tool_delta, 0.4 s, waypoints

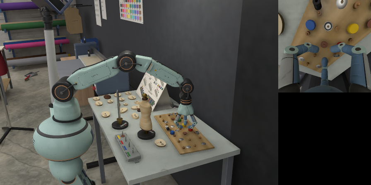R 233 723 1314, -1 100 0, 94 1 35, 34, tips 0 -25 132, 22 12 133, -22 12 133. Base. Camera 782, -2 35 94, 100 5 0

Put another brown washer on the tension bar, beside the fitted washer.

R499500540500500500501t500500500i500499500m500500500
